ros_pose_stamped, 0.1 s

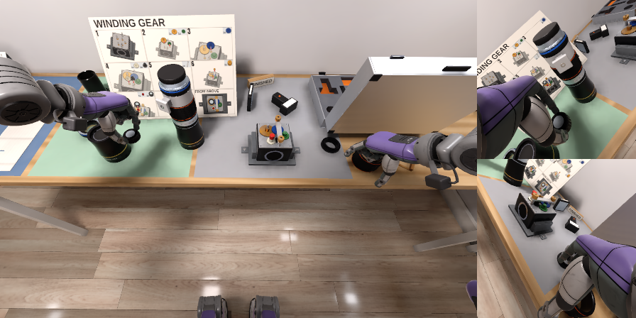R 398 -320 83, 0 0 -100, 87 49 0, 59, tips 15 -4 124, 15 97 125, 7 43 74, -10 40 66. L 457 266 150, 1 0 -100, -94 33 -1, 20, tips 15 -22 125, 15 -70 126, 6 -45 65, -10 -42 57. Base. Head 0 57. Camera 138 0 524, 54 0 -84, 0 -100 0
right_pose: {position: {x: 0.3982, y: -0.3197, z: 0.0833}, orientation: {x: -0.503, y: -0.864, z: 0.002, w: 0.001}}
right_gripper: {position: 0.0591}
right_thumb: {thumb_x: 0.0153, thumb_y: -0.0036, thumb_z: 0.1243}
right_index: {index_x: 0.0148, index_y: 0.0975, index_z: 0.1254}
right_middle: {middle_x: 0.0065, middle_y: 0.0435, middle_z: 0.0738}
right_ring: {ring_x: -0.0098, ring_y: 0.0403, ring_z: 0.0658}
left_pose: {position: {x: 0.4573, y: 0.2661, z: 0.1503}, orientation: {x: -0.578, y: 0.816, z: -0.002, w: 0.003}}
left_gripper: {position: 0.0199}
left_thumb: {thumb_x: 0.0149, thumb_y: -0.0223, thumb_z: 0.1246}
left_index: {index_x: 0.0153, index_y: -0.0696, index_z: 0.1259}
left_middle: {middle_x: 0.0064, middle_y: -0.0448, middle_z: 0.0647}
left_ring: {ring_x: -0.0099, ring_y: -0.0420, ring_z: 0.0575}
base: {forward: 0.0000, left: 0.0000, turn_left: 0.000}
head: {pan: 0.000, tilt: 0.996}

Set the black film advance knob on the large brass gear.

right_pose: {position: {x: 0.3981, y: -0.3197, z: 0.0829}, orientation: {x: -0.503, y: -0.864, z: 0.003, w: 0.001}}
right_gripper: {position: 0.0594}
right_thumb: {thumb_x: 0.0154, thumb_y: -0.0037, thumb_z: 0.1243}
right_middle: {middle_x: 0.0065, middle_y: 0.0435, middle_z: 0.0736}
right_ring: {ring_x: -0.0098, ring_y: 0.0401, ring_z: 0.0655}
left_pose: {position: {x: 0.4587, y: 0.2581, z: 0.2131}, orientation: {x: -0.580, y: 0.814, z: -0.001, w: 0.002}}
left_gripper: {position: 0.0047}
left_thumb: {thumb_x: 0.0157, thumb_y: -0.0299, thumb_z: 0.1234}
left_index: {index_x: 0.0161, index_y: -0.0626, index_z: 0.1239}
left_middle: {middle_x: 0.0064, middle_y: -0.0450, middle_z: 0.0647}
left_ring: {ring_x: -0.0099, ring_y: -0.0417, ring_z: 0.0577}
base: {forward: 0.0001, left: 0.0002, turn_left: 0.000}
head: {pan: 0.002, tilt: 0.996}
